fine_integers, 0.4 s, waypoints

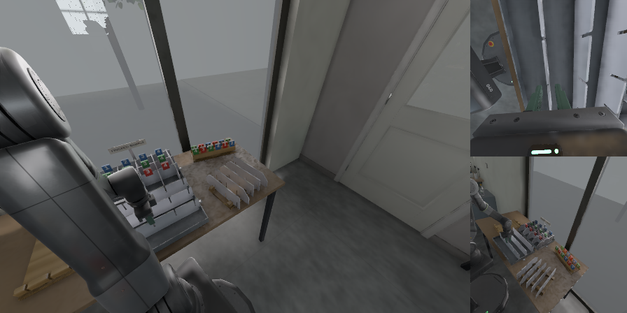R 374 -96 106, 0 0 -100, 97 -25 0, 25. Base. Head -49 38. Camera -112 -65 702, 52 -59 -62, -75 -66 0
37396,-9564,10568,-24851,-19180,-65,2536,0,0,0,-8489,6698

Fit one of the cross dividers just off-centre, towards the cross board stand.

35097,-16546,13620,-27369,-15427,-87,2536,0,12,0,-8490,6699
